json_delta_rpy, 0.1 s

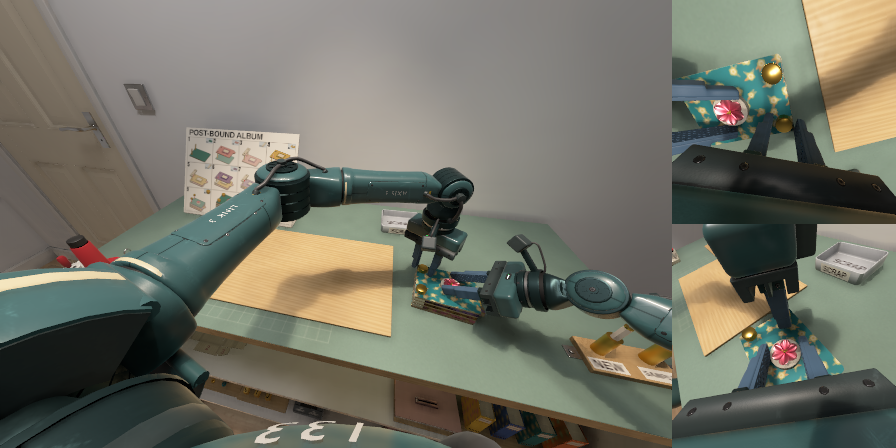R 514 -26 58, 20 80 -56, 97 -23 1, 40. L 536 40 55, 0 0 -100, 28 96 0, 30. Base. Head 29 36. Camera 106 43 453, 71 39 -59, 49 -87 0

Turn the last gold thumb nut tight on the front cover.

{"right": {"grip": 0.28}, "left": {"rotation": {"roll": 0.0, "pitch": 0.0, "yaw": 11.1}}}
